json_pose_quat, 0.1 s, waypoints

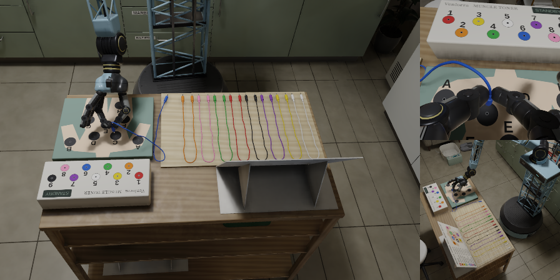R 784 -366 907, 72 -12 -68, -15 -99 2, 1, tips 0 -13 176, 30 95 176, 0 11 179, -30 95 176. Base. Camera 1691 -246 1970, -58 16 -80, 19 98 6
{"arm": {"position": [0.784, -0.366, 0.907], "rotation": [0.040, 0.916, -0.062, 0.395], "gripper": 0.001, "thumb": [0.000, -0.013, 0.176], "index": [0.030, 0.095, 0.176], "middle": [0.000, 0.011, 0.179], "ring": [-0.030, 0.095, 0.176]}, "base": [0.000, 0.000, 0.000]}

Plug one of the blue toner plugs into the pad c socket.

{"arm": {"position": [0.774, -0.364, 0.887], "gripper": 0.000, "thumb": [0.000, -0.005, 0.173], "middle": [0.000, -0.002, 0.173]}, "base": [0.000, 0.000, 0.001]}
